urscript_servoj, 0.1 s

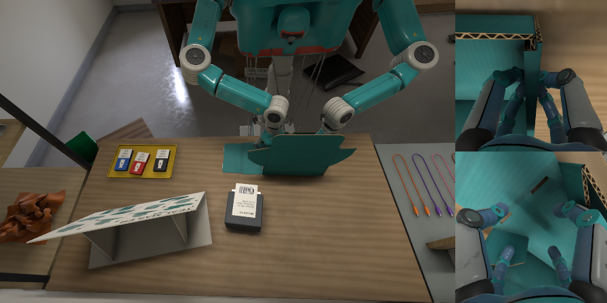R joints 72 30 -84 84 73 -72 -16, 479 -101 58, 8 -1 -100, 5 100 0, 74, tips 0 -44 123, 42 0 123, 0 43 123, -43 0 124. L joints 62 27 -73 81 62 -78 19, 484 95 38, 11 -1 -99, -67 74 -8, 10, tips 0 12 122, 11 0 122, 0 -12 123, -12 0 122. Torso joints 505. Base. Camera 935 -213 810, -52 -6 -85, 0 100 -7
servoj([1.2622, 0.5289, -1.4695, 1.4669, 1.2800, -1.2603, -0.2834]) # right
rq_move(106) # right
set_thumb([0.000, -0.044, 0.123]) # right
set_index([0.042, 0.000, 0.123]) # right
set_middle([0.000, 0.043, 0.123]) # right
set_ring([-0.043, 0.000, 0.124]) # right
servoj([1.0898, 0.4661, -1.2698, 1.4201, 1.0789, -1.3612, 0.3383]) # left
rq_move(234) # left
set_thumb([0.000, 0.012, 0.122]) # left
set_index([0.011, 0.000, 0.122]) # left
set_middle([0.000, -0.012, 0.123]) # left
set_ring([-0.012, 0.000, 0.122]) # left
set_torso([0.505])
set_base([0.000, 0.000, 0.0000])

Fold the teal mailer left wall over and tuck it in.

servoj([1.2666, 0.5079, -1.4675, 1.4478, 1.2818, -1.2649, -0.2825]) # right
rq_move(35) # right
set_thumb([0.000, -0.062, 0.123]) # right
set_index([0.070, 0.000, 0.121]) # right
set_middle([0.000, 0.062, 0.123]) # right
set_ring([-0.070, 0.000, 0.121]) # right
servoj([1.0864, 0.4599, -1.2729, 1.4066, 1.0805, -1.3572, 0.3326]) # left
rq_move(255) # left
set_thumb([-0.001, -0.009, 0.108]) # left
set_index([-0.022, -0.001, 0.095]) # left
set_middle([-0.002, 0.023, 0.093]) # left
set_ring([0.023, -0.001, 0.092]) # left
